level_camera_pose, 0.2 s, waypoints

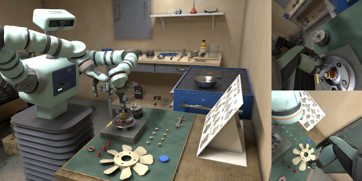R -145 308 861, 0 100 0, 93 0 -37, 31, tips 12 9 104, 13 69 105, 5 37 62. L -83 456 1054, 2 98 -20, 9 -20 -98, 16, tips 12 -25 104, 19 -54 105, 4 -54 105. Base. Camera 583, -1 32 95, 100 4 0
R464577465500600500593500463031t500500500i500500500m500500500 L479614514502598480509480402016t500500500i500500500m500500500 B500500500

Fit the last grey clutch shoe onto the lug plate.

Ri500499500 L479615513502598479507479403001t502477491i499513495m500512494
